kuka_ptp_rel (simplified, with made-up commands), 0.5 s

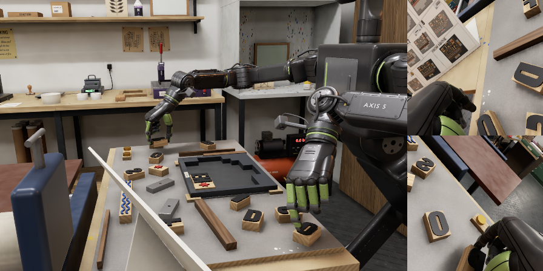R joints 74 52 -75 85 69 -56 18, 601 -271 60, 0 0 -100, 96 30 0, 29, tips 15 15 124, 15 76 125, 6 43 67, -10 40 59, -21 40 54. L joints 72 75 -82 140 46 -103 95, 354 342 61, -11 13 -98, -80 -60 1, 40, tips 15 -9 124, 15 -85 125, 6 -43 74, -10 -40 66, -21 -39 60. Torso joints 382. Base. Camera 657 906 386, -17 -95 -26, -98 18 -2

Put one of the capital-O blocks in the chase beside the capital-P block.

R: PTP_REL {A1 2.14, A2 -5.30, A3 -0.42, A4 13.41, A5 -11.92, A6 -11.22, A7 24.40}
R: GRIP(14.2)
R: SET_middle({middle_x 0.0, middle_y 1.1, middle_z -4.2})
R: SET_ring({ring_x 0.1, ring_y 0.8, ring_z -1.8})
R: SET_little({little_x -0.6, little_y 1.3, little_z -2.3})
L: PTP_REL {A1 0.00, A2 -0.13, A3 0.07, A4 -0.01, A5 0.14, A6 -0.18, A7 0.17}
L: GRIP(39.5)
